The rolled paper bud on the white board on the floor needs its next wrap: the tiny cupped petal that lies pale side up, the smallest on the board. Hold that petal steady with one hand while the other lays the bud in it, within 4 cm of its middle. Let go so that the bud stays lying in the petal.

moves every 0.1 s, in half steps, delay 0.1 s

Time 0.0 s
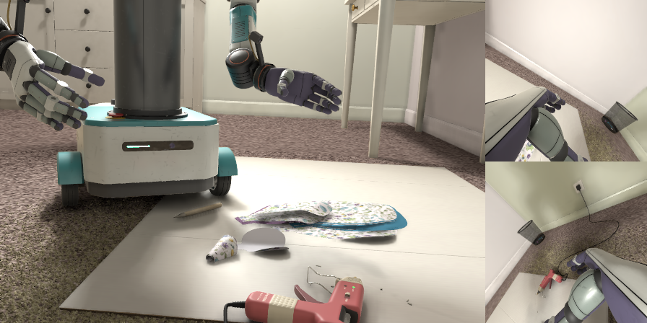C512 R442513431590538520509530405093t515490622i521603619m504605623r487605619l472601598e345441484 L535513494519528406402495479093t515510622i521397619m504395623r487394619l472399598e498446591

hold
R500504502e498500492 L500504500e480502498
R500512502e496502482 L500512502e452508494
R500516500e496504476 L500516502e440512489
Re496500478 L500510500e448508487
R500500498 Le470504492
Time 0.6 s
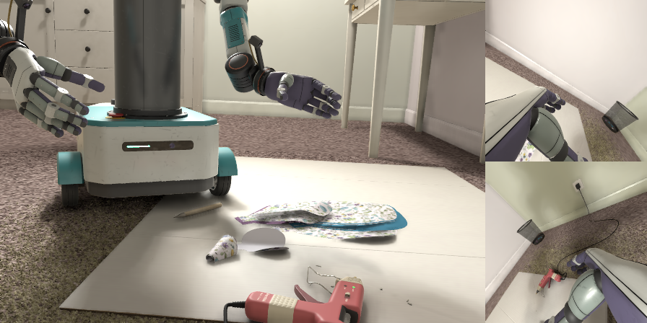C512 R442516431590538521509530405093t515490622i521603619m504605623r487605619l472601598e344441480 L535516494519528406402495479093t515510622i521397619m504395623r487394619l472398598e487448589

hold
hold
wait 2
Li501500500r500504501
Lm501500500r500527503l501512505
Li502500500m502500500r501555491l504538505
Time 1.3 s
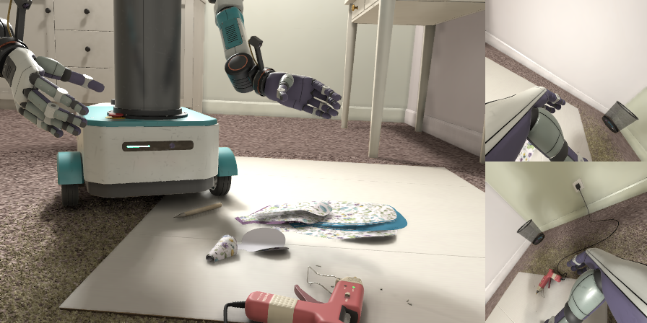C512 R442516431590538521509530405093t515490622i521603619m504605623r487605619l472601598e344441479 L535516494519528406402496479093t515510622i522397619m504395623r487402621l472401600e486448588

Lr503562468l508559489
Lr504545457l509553470
Lr502520471l507530472
Lr501506485l504511480
Lr500501495
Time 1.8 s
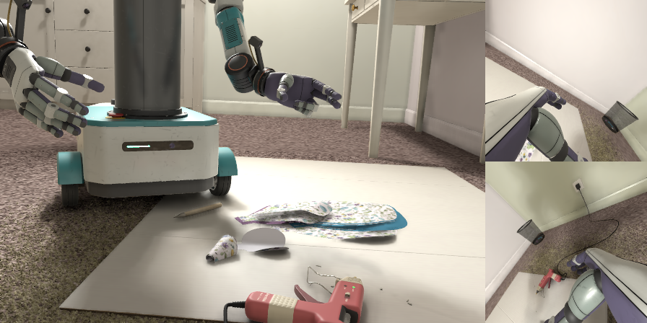C512 R442516431590538521509530405093t515490622i521603619m504605623r487605619l472601598e344441479 L535516494519528406402496479093t515510622i523397619m506395623r491468582l480466576e486448588

R502500502 L498502498502502500500t500497500i500502501m500503500r500501496l502501495
R502504504496496504500 L494508494504504500500t500494500i500505502m500506500
R504510508492492508500 L486518486508508498500t500491500i500508502m500509500l501500499e518508496
R504516514488486512500 L476530476516516494500t500490500i500510503m500510500e538514494
R506522520484480516500 L466542468522522494500t500489500i500509502m500511500e546518490
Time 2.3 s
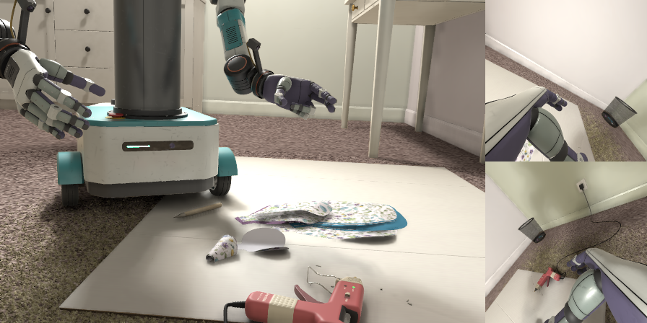C512 R442518433587544524513525404093t515490622i521603619m504605623r487605619l472601598e344442479 L531520491513534407401499486081t515501622i523405621m506404623r491469578l481468571e490449587

R508526520480476520500 L460548464526524494500t500489500i500507502m500511500e544522484
R510528522478476522500 L458552462528526492500t500490500i500508501m500511500e540524478
R510528524478476522500 L458552460528528492500t500492500i500507500m500505500e524524474
R510528524478476522500 L458550460528528492500t500494500i500504500m500505500e510524470
R508528524480476522500 L456552460528526494500i500503500e508526468
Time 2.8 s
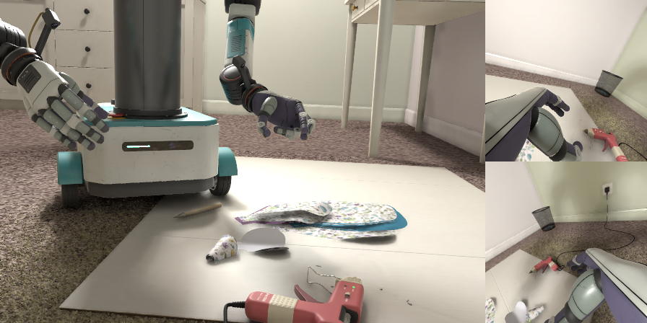C512 R444527439570565531532510406093t515490622i521603619m504605623r487605619l472601598e346444476 L519535480494556417401507511055t515487622i523416623m506417623r491469578l481468571e498456581

R510526524480476522500 L458552458528526494500t500501500i500504500e506526464
R510528526478476520500 L458552458528528492500t500501500e508528462
R510528526478476520500 L456552458526526492500t500500499i500501500m500502500e516528456
R510530526480476522500 L456556458528526492500t501486498i500506500m500509499r500501497l501500498e518530450
R510526526480474522500 L458560458528528492500t500499500i501500500m501500500r500500499l501500500e519530442
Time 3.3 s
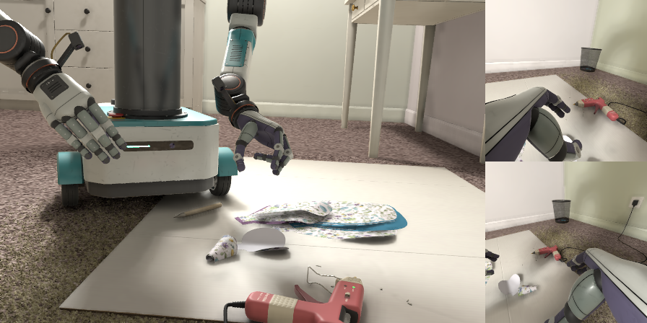C512 R446535446547583529551501414093t515490622i521603619m504605623r487605619l472601598e350447475 L507550469481576438407507537047t516483621i523420623m506422623r491469578l481468571e502464569

R510528526478474522500 L456570458528528492500e525534430
R510528526478476520500 L458576458528526492500r500500501e517532420
R512530528480476520500 L462578462526524492500i500499500e499528416
R510530528480476522500 L466568466522520494500e489522424
R510530526478476522500 L474548476516514496500e489514444
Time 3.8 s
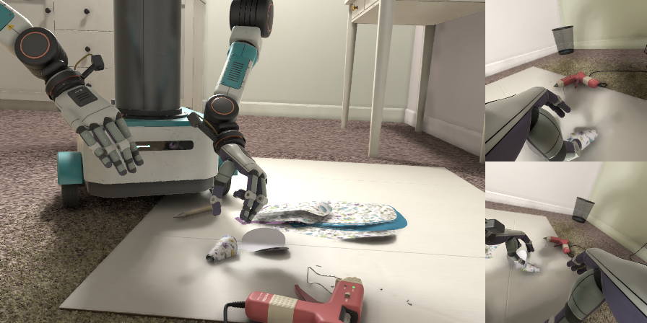C512 R448544453523595519571497429093t515490622i521603619m504605623r487605619l472601598e354451474 L496571459476590463419502558050t515485622i524420623m507420623r491469578l481468571e503472548

R510530526478476520500e522522514 L484526488510510498500
R510534528478476520500 L496510496
R510540530480476522500
R510544528480476522500 L500500500
R510548528478476522500
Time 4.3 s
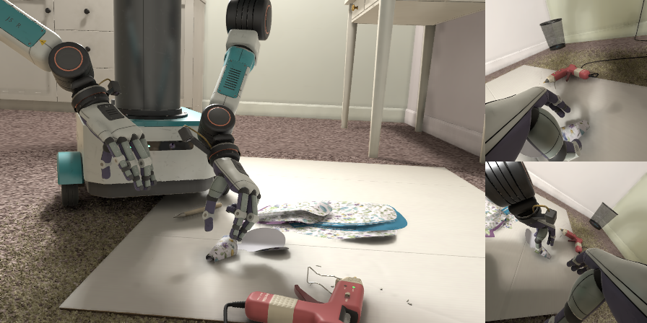C512 R450554460501600502585500448093t515490622i521603619m504605623r487605619l472601598e362458478 L493574458475591468421500562050t515485622i524420623m507420623r491469578l481468571e502473543

R510552528478476522500
R508552528480476520500
R508550526480478518500
R506542524484482516500
R506528516490488512500
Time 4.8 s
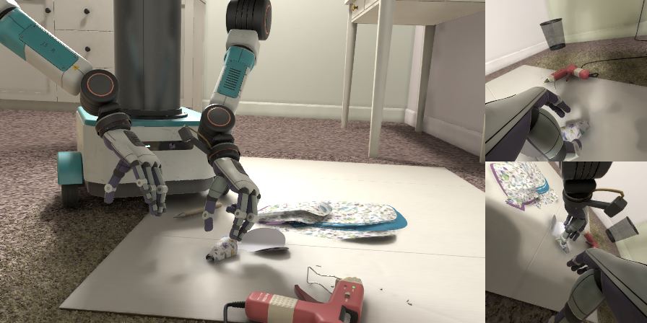C512 R451568467485597482594509466093t515490622i521603619m504605623r487605619l472602598e373466484 L493574458475591468421500562050t515485622i524420623m507420623r491469578l481468571e502473543

R504516508494492506500
hold
hold
hold
L500506498500500498500
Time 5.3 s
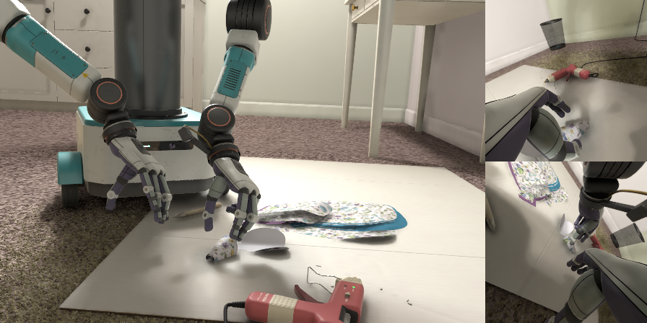C512 R452570468483596479595510470093t515490622i521603619m504605623r487605619l472601598e375467485 L493574458475591468421500562050t515485622i524420623m507420623r491469578l481468571e502473543

L502516498500502496500t500498500i500502500m500502500
L502526496502502492500t500494500i500505500m500506500
L502534498502504490500t500491500i500508500m500509500
L502530496t500490500i500510500m500510500
L502524498500502496500i500506500m500505500
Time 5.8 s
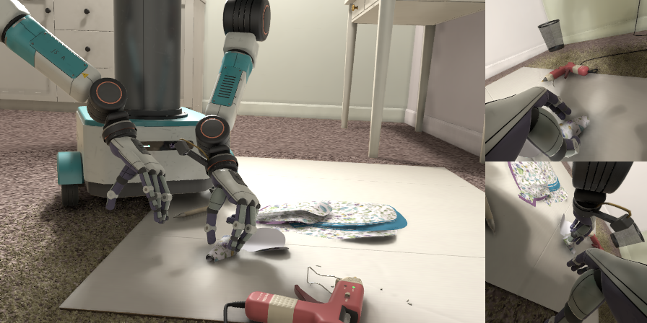C512 R452570468483596479595510469093t515490622i521603619m504605623r487605619l472602598e375467485 L494581457480593469423505564034t515477622i524428623m507429623r491469578l481468571e501474535

L500516500t500497500i500506500m500506500
L500508500t500497500i500504500
Lt499496500
hold
Lt499495498i499504499m499503499r500500499l501500499
Lt499493498i499506499m499505499r500501496l502500497
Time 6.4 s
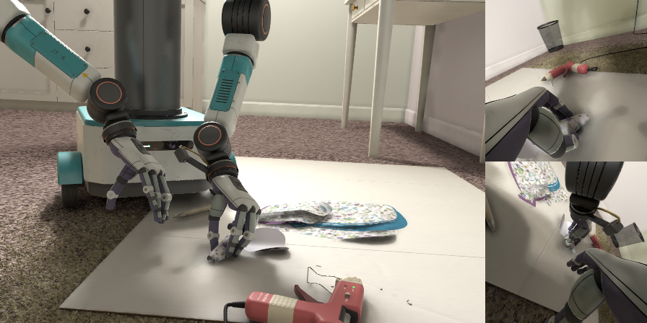C512 R452570468483596479595510469093t515490622i521603619m504605623r487605619l472602598e375467485 L495583457481593469423506564026t516474622i524433623m507432623r491469578l481468571e501474532

Ll502501496
Lr500501496l502501496
L496498506r500501496l502501496
R502500500 L498490506502504502500r500501496
R510502502 L504474502502510500500t501495499r500501496l501500497
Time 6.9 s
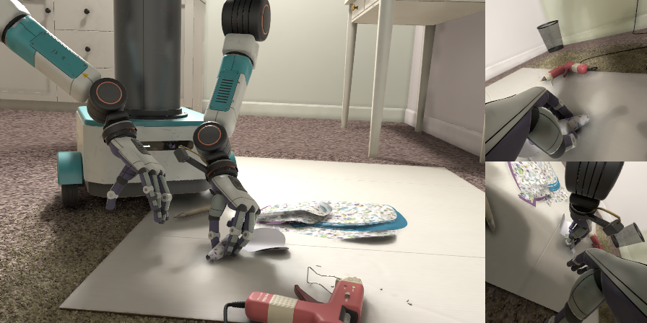C512 R452570468483596479595510469093t515490622i521603619m504605623r487605619l472601598e375467485 L494582457481593469424506565021t514472622i524436623m506436623r491471573l483470564e501474534

R522504504e520508494 L508464502502518500500t501496500r500500496
R542506506 L520466508500526498500
R562510507 L534474512500534498500t501496499l501499501
R576514513 L544486518502536498500t501495499m500502500
R582514513 L552496520502536498500r500500499
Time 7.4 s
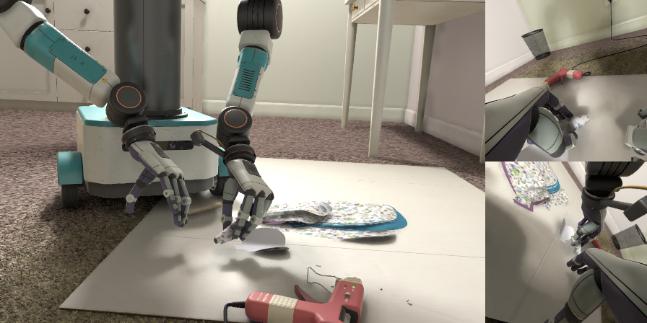C512 R465573469483596479595510469093t515490622i521603619m504605623r487605619l472601598e387471486 L501575460476594477443506582021t514472622i524436623m506436623r492471570l483469562e513472545

R586514513500498502500 L558500523500538498500t501497499r500499500l500500502
R584514511 L560500521500538500500m500501500r500500501l500500503
R572518511e580508505 L554502521502534500500i500503500r500500502e502496512
R556522511 L546502520502528498500t501497500l500499503e476504510
R538518506 L532502518502520498500t501498500r500499502l500499503e484502504
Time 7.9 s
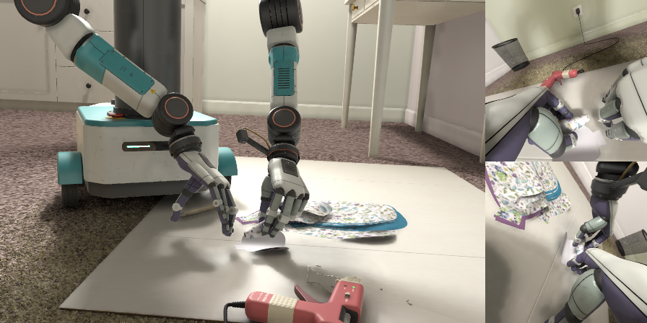C512 R485578472482596478595511470093t515490622i521603619m504605623r487605619l472602598e409474488 L516575466471595486473505596021t514473622i524436623m506436623r492470573l482469565e520470548

R520514504 L522502510500512500500e500500498
L508500504500506500500t501497499l501499502e504500498
Lr500500501l501500502e502500500
hold
Ll500500502
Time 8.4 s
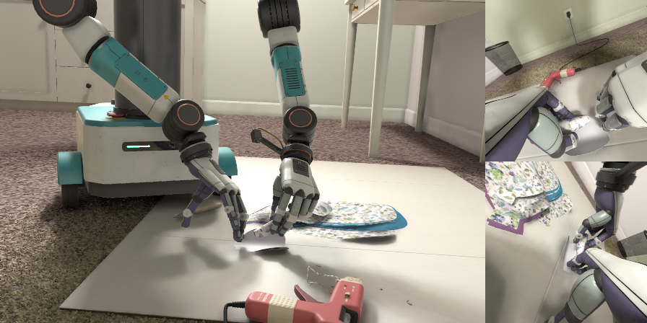C512 R488580473482596479595511470093t515490622i521603619m504605623r487605619l472602598e414474489 L518575467471595489479505598021t514473622i524436623m506437623r492469576l483469568e520470548

R500500500
R500502498 L498502498
R500506496 L498504498
R500510496 L496508498r499500500
R500512496 L494512498
R500512498 L492512498
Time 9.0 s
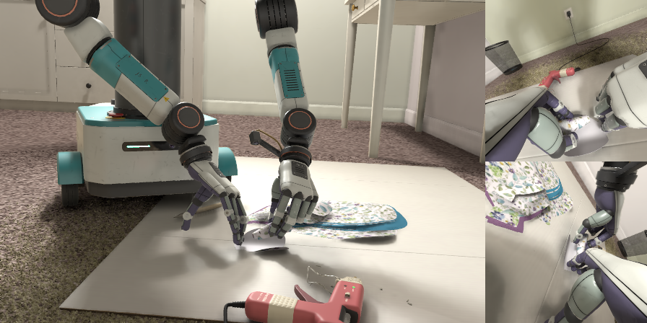C512 R488582472482596479595511470093t515490622i521603619m504605623r487605619l472602598e416474489 L517577467471595489479505598021t514473622i524436623m506437623r491469576l482469568e517471546

R498510500 L492512496
R500508500 L494514496
L492516496
L496516500
Rm501502500 L496514500
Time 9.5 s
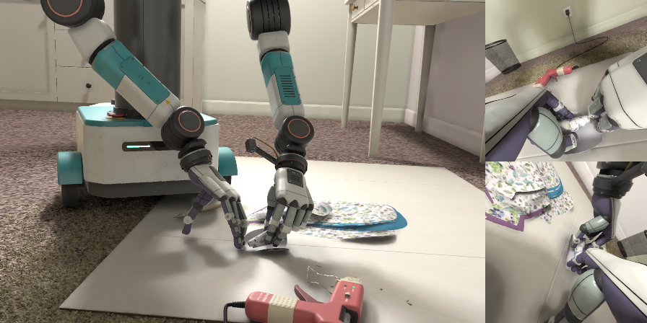C512 R488583472483596478595510470093t515490622i521603619m503604623r487605619l472602598e417474489 L516581466471595488479505598021t514473622i524436623m506437623r491469576l482469569e513473541

L498510500
R496506498500500502500m501503500 L498506500
hold
L500502500
Rm501504500
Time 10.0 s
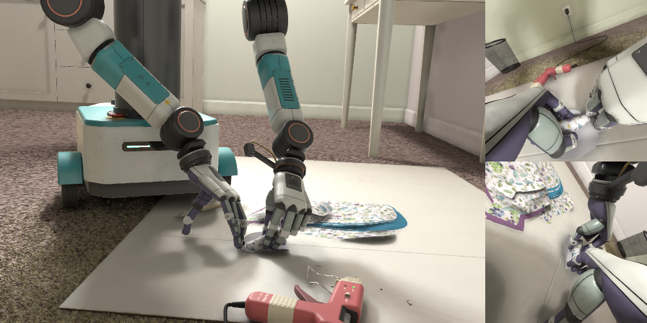C512 R488583472484596478595509471093t515490622i521603619m504603623r487605619l472602598e417474489 L515582466471595489479505598021t514473622i524437623m506436623r491469576l482469569e511473539

hold
Rm501504499
Rm501504499 L500500500t501499500i500499500m500498500
L500498500t501504500i500492500m500492500r500500501l500499502
R498504500 L500494498t500507500i500488500m500488500
Rm501504499 L500492498t500508500i500488500m500489500
L502488496t500507500i500494499
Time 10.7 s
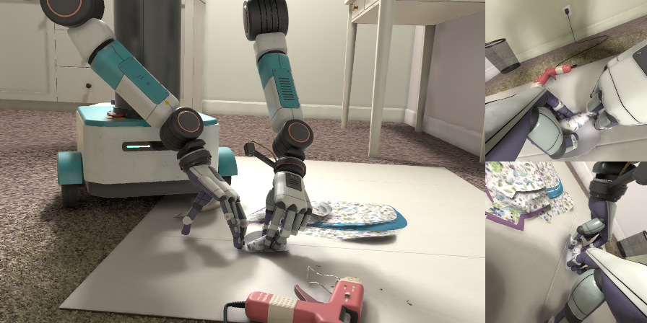C512 R488583472484596478595509470093t515490622i521604619m504605623r487605619l472602598e417474489 L515581466471595489479505598034t515477622i524428624m506428623r491469578l481468570e512473541

L502484496t500506500m500496500
L504478498t500503500m500499500
Rm500501500 L506472502t500501500
L512462508t500502500i500496500m500497500e562480539
Rm500500501 L520454514t500506500i500493500m500493500e566474545
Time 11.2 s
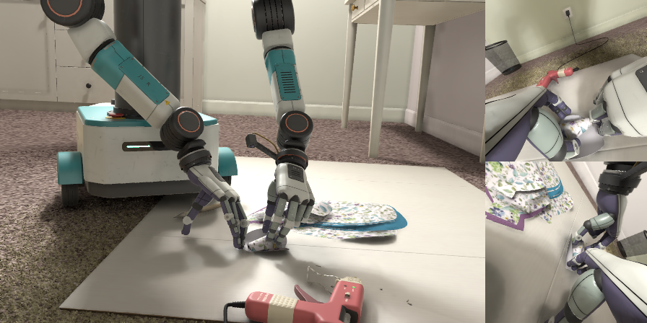C512 R488583472483596478595510470093t515490622i521604619m504607622r487605619l472602598e417474489 L516575466471595489479505598044t515483622i524424623m506423623r491469578l481468570e522470548

R498502500 L528450526t500507500i500492500m500492500e541472552
R498498500m500499501 L532450532m500495500e521474556
R498490500 L532460530
R498482500m500498500 L522472522
R490472498 L512484510
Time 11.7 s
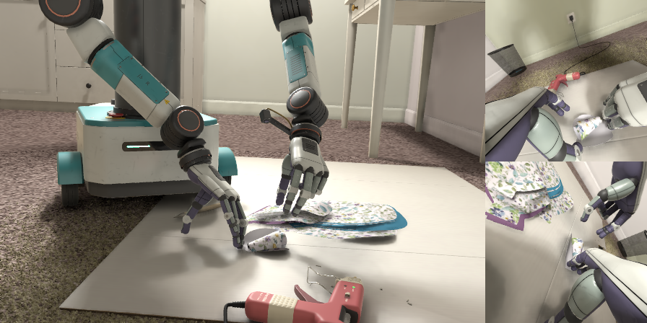C512 R488581472483596478595510470093t515490622i521604619m504606623r487605619l472602598e415474489 L524564473471595489479505598059t515490622i524415623m506415623r491469578l481468570e529463560

R478464496
R466456494
R460454494
R464464496
R476476496
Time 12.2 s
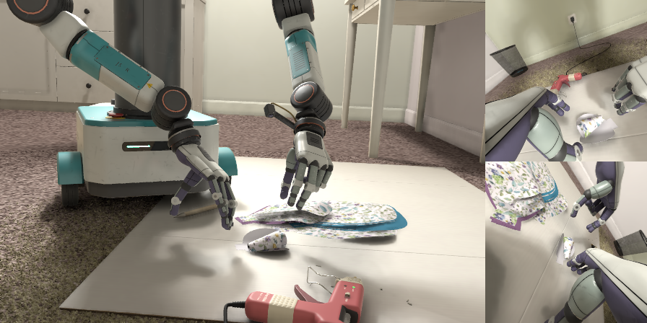C512 R480571470483596478595511470093t515490622i521604619m504605623r487605619l472602598e398473486 L525562473471595488479505598060t515490622i524415623m506415623r491469578l481468570e529463561

R488488496
hold
hold
hold
hold
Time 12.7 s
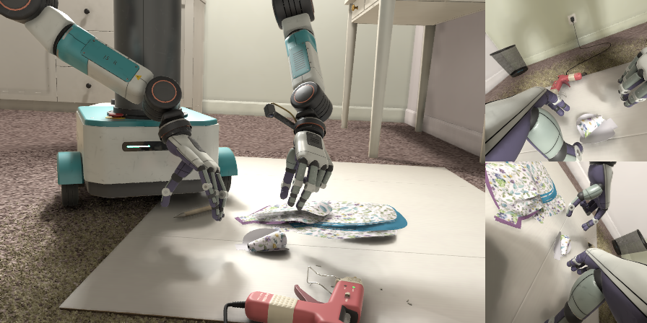C512 R478569470482596478595511470093t515490622i521604619m504605623r487605619l472602598e395473486 L525562473471595488479505598060t515490622i524415623m506415623r491469578l481468570e529463561

hold
hold
hold
hold
hold
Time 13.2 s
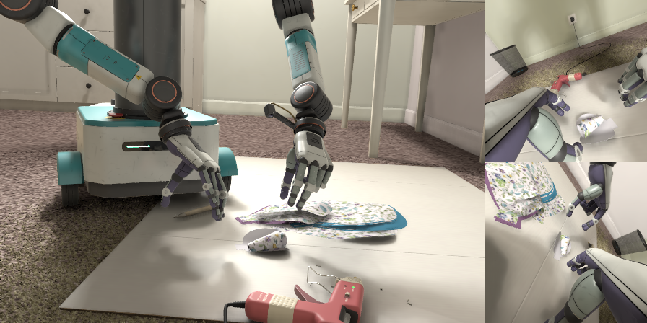C512 R478569470482596478595511470093t515490622i521604619m504605623r487605619l472602598e395473486 L525562473471595488479505598060t515490622i524415623m506415623r491469578l481468570e529463561

done
